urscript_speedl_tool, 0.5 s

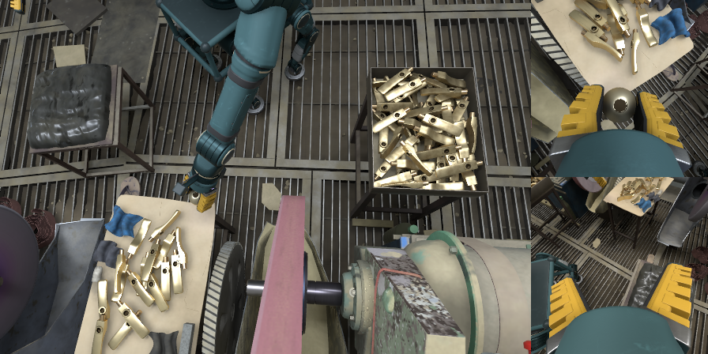R -650 641 699, 39 64 -66, -83 -7 -56, 87. L -266 832 207, -45 81 -38, -65 0 76, 41. Camera 1378, -9 95 29, 100 10 0

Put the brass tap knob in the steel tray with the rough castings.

speedl(in_tool([0.000, 0.000, 0.000, 0.00, 0.00, 0.00]), a=5) # right
rq_move(1) # right
speedl(in_tool([-0.070, 0.007, -0.095, 0.10, -0.02, -0.15]), a=5) # left
rq_move(164) # left
